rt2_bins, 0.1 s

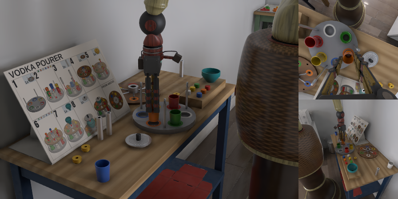R 462 98 912, -1 0 -100, -27 96 0, 40. Camera 37 1176 1448, 35 -84 -41, -93 -38 -1

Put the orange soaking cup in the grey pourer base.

0 129 128 126 128 128 128 184
